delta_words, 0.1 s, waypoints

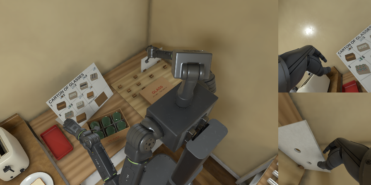R 106 1155 1240, 41 82 40, -58 -11 81, 18, tips 12 18 105, 13 61 105, 5 37 63, -8 34 56, -18 33 50. L -379 1015 529, -57 71 42, 57 71 -41, 9, tips 13 -24 104, 13 -55 105, 6 -37 62, -9 -34 56, -18 -33 50. Base. Camera 2173, 0 81 59, 100 0 0

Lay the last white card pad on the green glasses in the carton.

R down 8 tipaway 0 close 1t500501500i500500500m500501500r500500500l501500500 L right 0 open 1t500501500i500500500m500500500r500500500l499500499 B501500500
